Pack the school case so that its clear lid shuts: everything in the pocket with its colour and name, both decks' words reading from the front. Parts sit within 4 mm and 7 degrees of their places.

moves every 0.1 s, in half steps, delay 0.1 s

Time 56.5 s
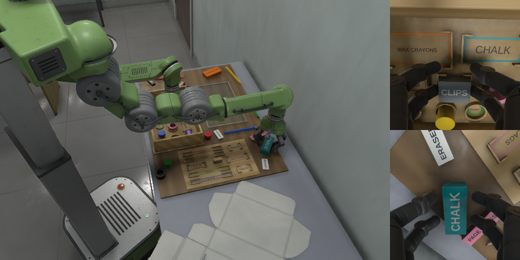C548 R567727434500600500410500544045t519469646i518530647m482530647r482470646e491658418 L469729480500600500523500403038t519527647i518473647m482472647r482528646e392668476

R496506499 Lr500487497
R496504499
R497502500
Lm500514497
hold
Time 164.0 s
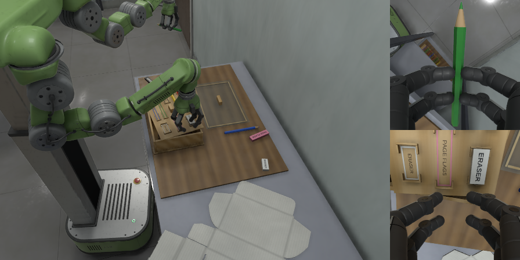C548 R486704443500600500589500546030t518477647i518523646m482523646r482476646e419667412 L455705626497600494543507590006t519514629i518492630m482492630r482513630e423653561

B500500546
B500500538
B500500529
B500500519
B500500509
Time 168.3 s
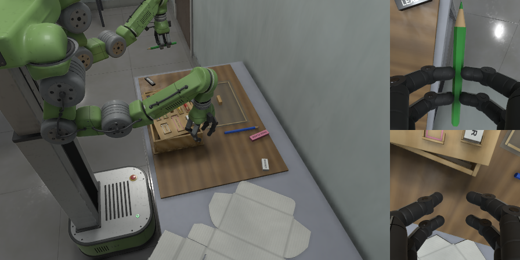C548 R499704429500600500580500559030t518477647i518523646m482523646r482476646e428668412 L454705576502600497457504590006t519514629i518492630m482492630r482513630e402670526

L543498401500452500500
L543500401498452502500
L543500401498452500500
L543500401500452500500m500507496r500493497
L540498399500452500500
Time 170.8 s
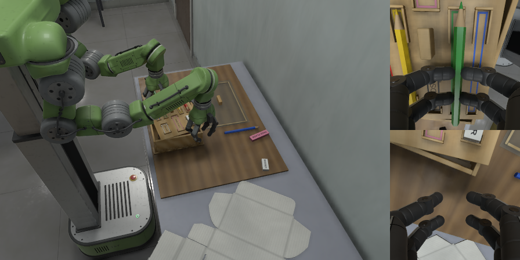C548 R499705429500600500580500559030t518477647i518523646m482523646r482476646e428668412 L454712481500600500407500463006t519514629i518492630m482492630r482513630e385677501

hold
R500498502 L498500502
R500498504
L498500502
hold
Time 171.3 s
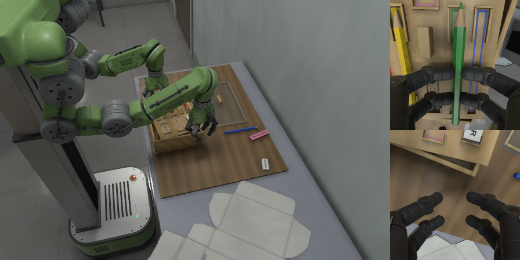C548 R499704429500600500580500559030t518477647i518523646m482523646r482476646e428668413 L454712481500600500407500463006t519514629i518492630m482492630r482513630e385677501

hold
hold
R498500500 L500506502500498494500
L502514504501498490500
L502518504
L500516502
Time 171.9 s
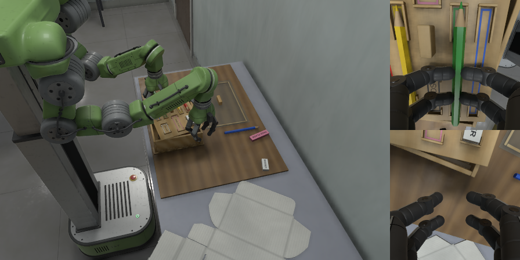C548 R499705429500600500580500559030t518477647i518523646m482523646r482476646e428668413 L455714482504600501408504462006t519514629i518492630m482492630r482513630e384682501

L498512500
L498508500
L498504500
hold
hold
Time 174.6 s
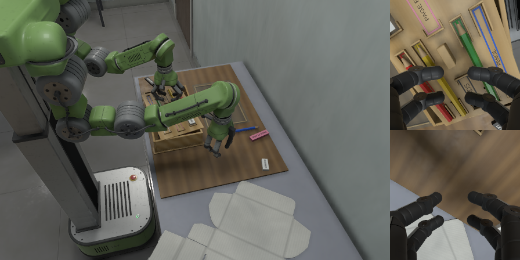C548 R516705410500600500560500580033t518476647i518525646m482525646r482476646e442664407 L466707480503600498402503522027t519522631i518479631m482479631r482521631e395672499

R570496421500450500500 L535492515500576500500e536488497
R570498421500452500500 L528494524500576500500e528490502
R566496423498456498500 L524494532500576498500e522492506
R557498430498466498500 L515496537500576498500e516494507
R548496441498474498500 L509496539502576498500e513496509
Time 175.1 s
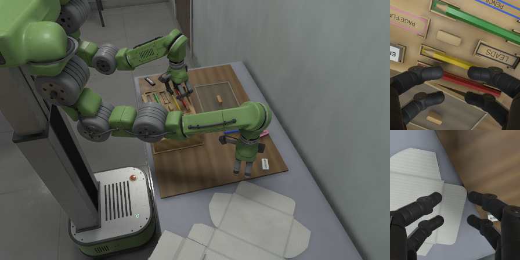C548 R537705386499600500517500599033t518476647i518525646m482525646r482476646e463655396 L477705486500600497446503584027t519522631i518479631m482479631r482521631e404668499

R533496460500484498500 L505496540502576500500e511496509
R520496477500492498500 L503498540502576500500e509494509
R509496491498496498500 L503498542502578500500e507494509
L503498542500576498500e507498511
L503500542500576498500e507500511
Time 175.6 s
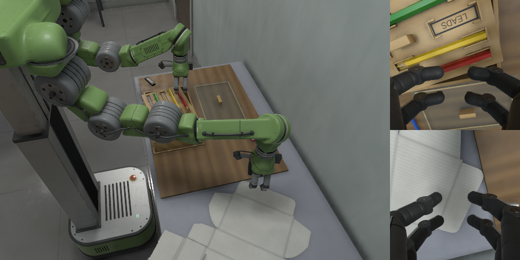C548 R544704378499600500506500600033t518476647i518525646m482525646r482476646e469650393 L479704496499600498515502599027t519522631i518479631m482479631r482521631e406667501

R496498502500500498500 L503500542502576498500e509500511
R498498502 L505498544502576498500e509498511
L505500546502576500500e509498513
Re502500500 L504500550500578500500e509496513
L504498554500576498500e509498515
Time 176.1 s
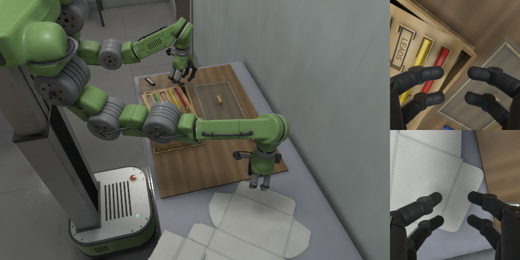C548 R544705378500600500506500600033t518476647i518525646m482525646r482476646e468651393 L480704507499600500571501571027t519522631i518479631m482479631r482521631e407667504

L504498558500574498500e511502517
L506498561500566498500e513500517
L504498548502544498500
L502498532502522498500
L499498516
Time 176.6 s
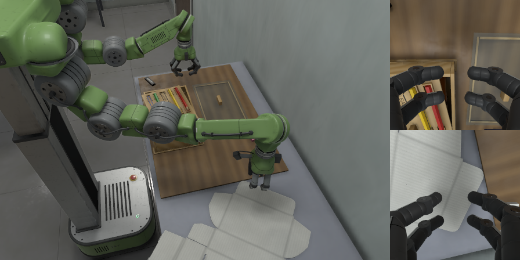C548 R544705378500600500506500600033t518476647i518525646m482525646r482476646e468651393 L482704522500600500599500516027t519522631i518479631m482479631r482521631e410666509

L498498506
hold
hold
R496494502 L498496500
R496480502e502466500 L498482502e504482500
R498462500e502446500 L496464502e504466502
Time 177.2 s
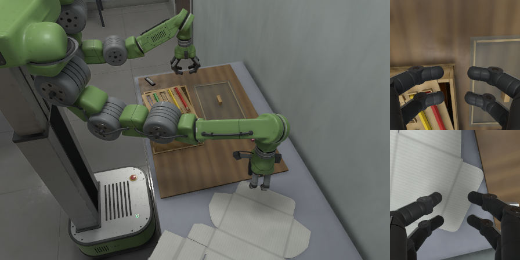C548 R544704378500600500506500600033t518476647i518525646m482525646r482476646e468649393 L482704523500600500599500514027t519522631i518479631m482479631r482521631e410664509

R498450500e504444500 L496452502e504454500
R496452502e504452500 L496452500e504452500
R496456502e504456500 L498456500e504456500
R496470502e504470500 L498470500e504470500
R498486502
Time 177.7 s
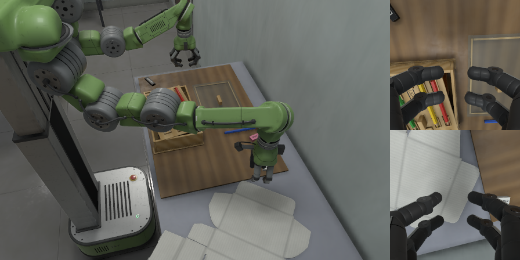C548 R544693378500600500506500600033t518476647i518525646m482525646r482476646e468638393 L482693523500600500599500514027t519522631i518479631m482479631r482521631e410654509

hold
hold
R496496500
hold
L496498502 B500500502
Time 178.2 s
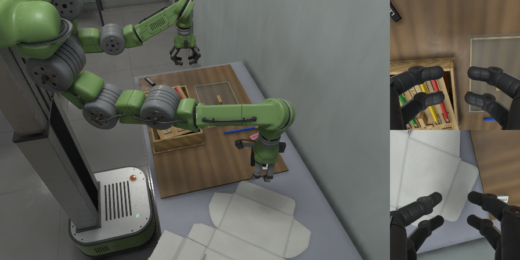C548 R544691378500600500506500600033t518476647i518525646m482525646r482476646e468636393 L482691523500600500599500514027t519522631i518479631m482479631r482521631e410653509

B499497509
B498493522
B497488537
B497484549
B496480559
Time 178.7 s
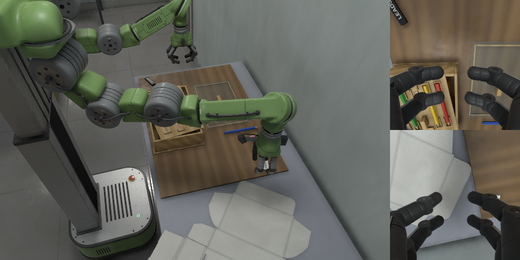C548 R549691389500600500498500600033t518476647i518525646m482525646r482476646e473636398 L476691529500600500597500522027t519522631i518479631m482479631r482521631e404653508

B496477567
B495476572
B495476573
B495477571
B496478567
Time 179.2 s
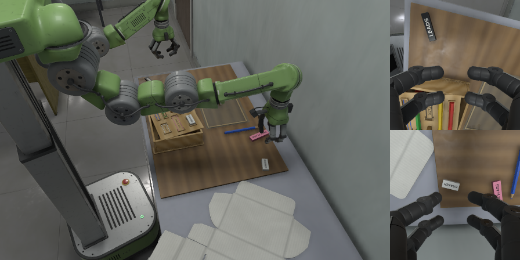C548 R560691423500600500472500596033t518476647i518525646m482525646r482476646e485636414 L453691540500600500588500547027t519522631i518479631m482479631r482521631e389653501

B496481559
B497484548
B498489536
B499493522
hold
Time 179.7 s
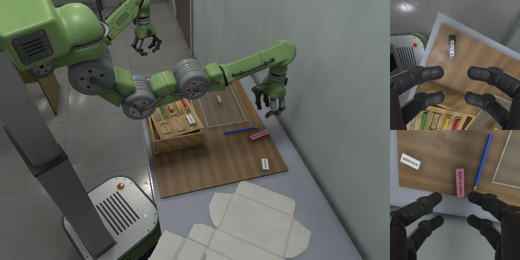C548 R563691449500600500456500590033t518476647i518525646m482525646r482476646e489636424 L437691545500600500579500562027t519522631i518479631m482479631r482521631e381653496

hold
hold
hold
hold
hold
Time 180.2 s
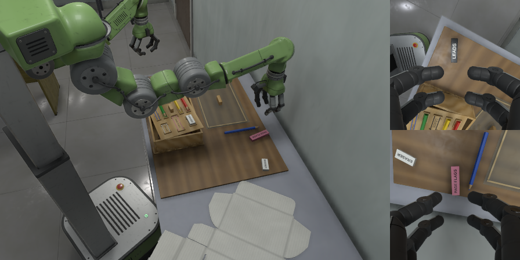C548 R562691451500600500455500589033t518476647i518525646m482525646r482476646e489636425 L435691545500600500578500563027t519522631i518479631m482479631r482521631e381653496

Lt500503503i500497503m500496503r500504503
Lt500514512i500484513m500483513r500517513
Lt500530517i500464517m500464517r500536517
Lt500541513i500454512m500455512r500545512
Lt499532505i500468504m500468504r500532504
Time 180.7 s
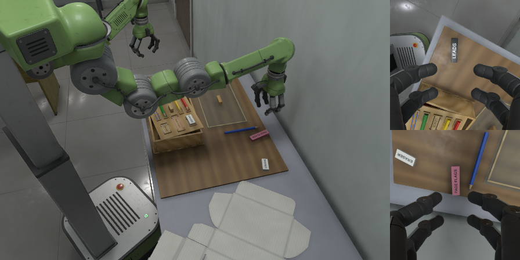C548 R562691451500600500455500589033t518476647i518525646m482525646r482476646e489636425 L436691545500600500578500563058t519536643i518463643m482462643r482538644e381653496

Lt499523498i500480498m500480498r500520498
Lt500511498
hold
hold
R497508501 L497502501t500498500i500501500m500502500r500499500
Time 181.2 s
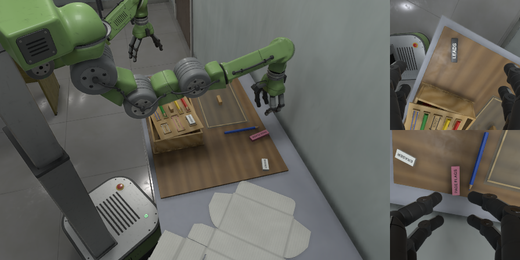C548 R562691451500600500455500589033t518476647i518525646m482525646r482476646e489636425 L435691545500600500578500563126t519574647i518427647m482427646r482573647e381653496

R496520502 L497504501t500490500i500507500m500507500r500493500
R496542502 L497506501t500488500i500512500m500513500r500488500
R497562501 L496506499t500489500i500512500m500512500r500489500
R497584501 L496508499t500493500i500511500m500512500r500489500
R497592501 L498512499t500494500i500512500m500512500r500489500
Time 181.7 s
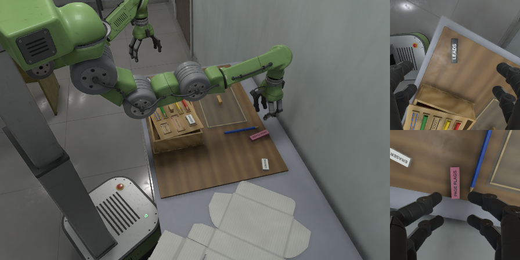C548 R562700451500600500455500589033t518476647i518525646m482525646r482476646e489641426 L435692545500600500578500563108t519562647i518438647m482438647r482562647e381654496

R496588499 L498516499t500495500i500512500m500512500r500489500
R498572499 L497520501t500495500i500512500m500512500r500489500
R498550499 L496524499t500493500i500512500m500512500r500489500
R497528501 L497528498t500492500i500512500m500512500r500489500
R496512499 L497530501t500491500i500512500m500512500r500489500
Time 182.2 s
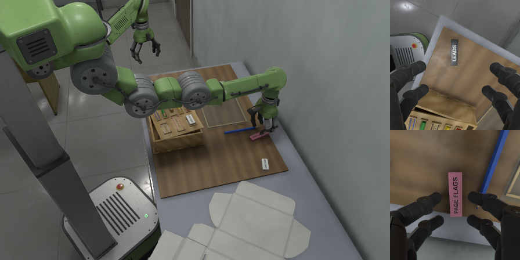C548 R563721451499600500455500589033t518476647i518525646m482525646r482476646e490650426 L435697545500600500578500563082t519553647i518455647m482456647r482547647e380657495

L497532501t500491500i500512500m500512500r500488500
L497534501t500491500i500512500m500512500r500488500
L497534498t500491500i500512500m500511500r500488500
L498534499t500488500i500505500m500505500r500494500
L497536501t500488500i500505500m500504500r500494500
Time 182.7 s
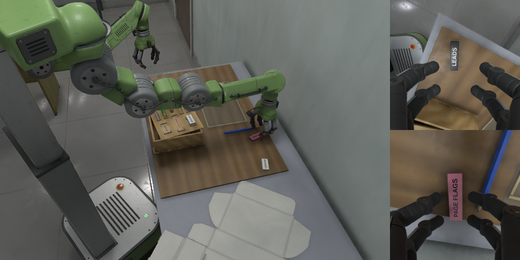C548 R562723451500600500455500589033t518476647i518525646m482525646r482476646e490651426 L435707545500600500578500563050t519539647i518472647m482473647r482530647e380663495

L497536501t500487500r500496500
L497534501t500497499i500507499m500507499r500492499
L498530499t500498500i500501500m500501500r500498500
L497526498t500498500
L497524498
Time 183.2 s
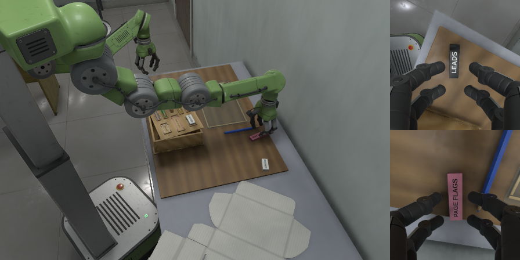C548 R562723451500600500455500589033t518476647i518525646m482525646r482476646e490651426 L435716546500600500578500563031t519526647i518479646m482479646r482521647e379668494

L497522501r500501500
L497518501
L497514501
L497510501
L498508499
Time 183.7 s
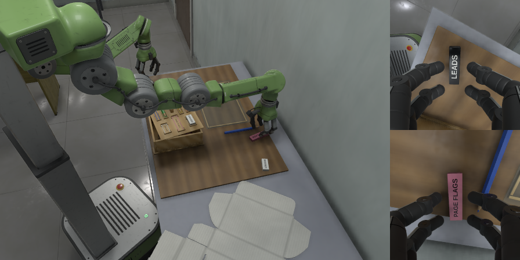C548 R562723451500600500455500589033t518476647i518525646m482525646r482476646e490651426 L435722546500600500578500563029t519523647i518478647m482478647r482523647e378671494

L498506499
L497504501
L497502501
hold
hold
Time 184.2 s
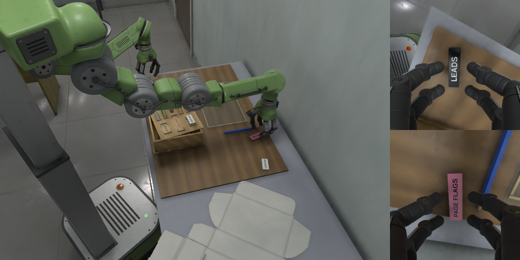C548 R562723451500600500455500589033t518476647i518525646m482525646r482476646e490651426 L435724546500600500578500563029t519523647i518478647m482478647r482523647e378671494

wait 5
R496510499
R496524499
R497532501
R497532501
R497524501498498499500
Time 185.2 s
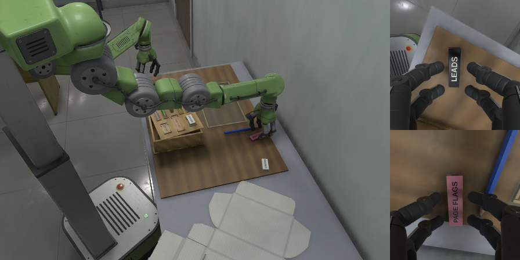C548 R562728451500600500455500589033t518476647i518525646m482525646r482476646e490652426 L435724546500600500578500563029t519523647i518478647m482478647r482523647e378671494

R497514501
R497506501501500498500
hold
hold
hold
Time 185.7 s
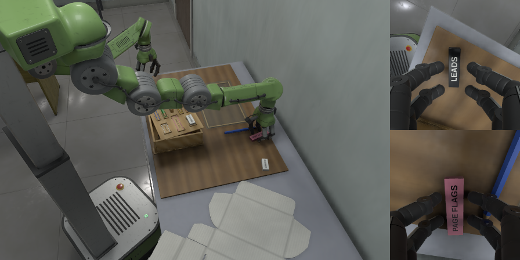C548 R562732452500600500454500589033t518476647i518525646m482525646r482476646e491653426 L435724546500600500578500563029t519523647i518478647m482478647r482523647e378671494

Rt500503500i500498500m500498500r500502500
Rt500505500i500495500m500496500r500504500
Rt500505500
Rt500505500i500495500m500496500r500504500
Rt500505500i500495500m500496500r500504500
Rt500505500i500495500m500496500r500504500
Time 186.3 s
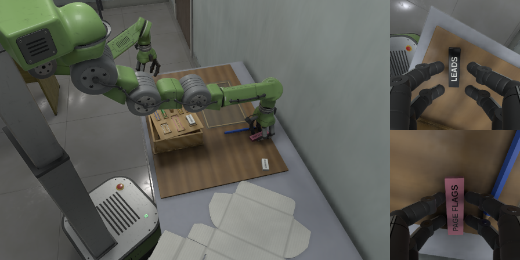C548 R562732451500600500454500589022t518482647i518520647m482521646r482480646e491653426 L435724546500600500578500563029t519523647i518478647m482478647r482523647e378671494

Rt500499500i500500499m500496500r500504500
Rt500501499i500498499m500500501r500500501
Rt500506498i500492498m500495498r500505498
Rt500510497i500487496m500489496r500511496
R497496498t500512496i500484494m500485494r500515494
R496484499i500484494
